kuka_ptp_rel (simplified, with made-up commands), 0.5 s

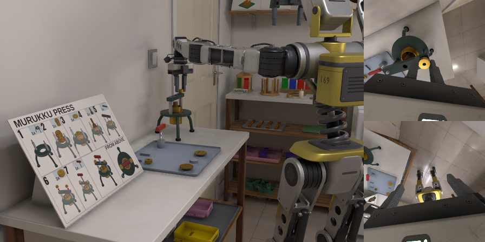R joints 152 5 -124 63 -26 103 -135, 402 -43 504, 0 0 -100, 0 -100 0, 110. L joints 95 38 -90 43 -89 94 -157, 585 383 205, 0 0 -100, 30 -95 0, 26. Torso joints 468. Base. Camera -1138 888 486, 93 -28 -23, -29 -96 0

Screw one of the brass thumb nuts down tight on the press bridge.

R: PTP_REL {A1 -0.20, A2 -0.23, A3 -0.02, A4 -0.37, A5 -0.02, A6 0.10, A7 -0.07}
L: PTP_REL {A1 -0.11, A2 -0.14, A3 0.04, A4 -0.62, A5 0.02, A6 0.01, A7 8.41}
L: GRIP(41.3)
